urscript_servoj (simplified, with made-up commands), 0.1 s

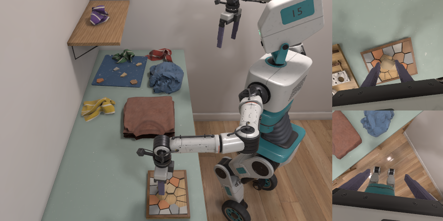R joints 153 8 -115 74 -28 99 -124, 369 -29 374, 0 0 -100, 0 -100 0, 128. L joints 66 121 -76 78 103 -86 -6, 133 730 78, 0 -1 -100, 59 -81 1, 55. Torso joints 270. Base. Camera -299 1175 1060, 51 -55 -67, -73 -68 0
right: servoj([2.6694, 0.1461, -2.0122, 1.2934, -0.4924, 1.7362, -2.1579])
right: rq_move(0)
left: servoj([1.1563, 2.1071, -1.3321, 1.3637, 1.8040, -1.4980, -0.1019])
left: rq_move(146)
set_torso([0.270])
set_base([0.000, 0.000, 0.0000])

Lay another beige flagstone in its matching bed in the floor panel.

right: servoj([2.6691, 0.1456, -2.0125, 1.2928, -0.4924, 1.7371, -2.1581])
left: servoj([1.1727, 2.0900, -1.4075, 1.3506, 1.8006, -1.4302, -0.1132])
left: rq_move(165)
